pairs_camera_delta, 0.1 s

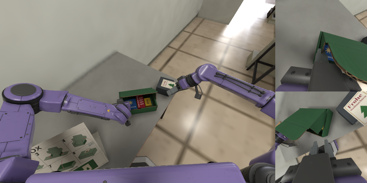R 198 5 672, -58 45 68, 72 -11 68, 24. L -100 72 715, -11 -15 98, 97 -21 8, 2. Base. Head -3 54. Camera 749, 0 -58 -81

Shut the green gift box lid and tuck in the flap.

R: position x=-13 y=+2 z=-4 rotation rx=-17.5 ry=-5.7 rz=+8.4 | L: position x=+0 y=+0 z=+1 rotation rx=+0.1 ry=+0.1 rz=-0.2 grip=-2 | head pan=+0.1 tilt=+0.0
